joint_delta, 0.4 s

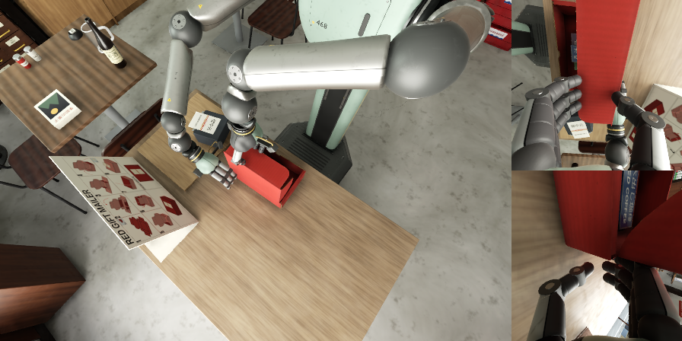R joints 74 31 -104 63 -39 40 34, 604 -80 39, -9 74 -67, -10 66 75, 11, tips 0 -13 142, 23 15 145, 0 16 145, -23 16 145. L joints 117 3 -116 90 -66 27 -1, 527 -19 241, 1 1 -100, 100 6 1, 46, tips 0 32 145, 23 -31 147, 0 -31 147, -23 -31 147. Torso joints 769. Base. Camera 729 229 894, -24 -28 -93, -64 77 -6

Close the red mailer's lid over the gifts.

R500492496483500510498509t500494503i500503502m500503502r500502502 L474511511609518379597499t500499500i500501499m500500500r500501500 B500500500
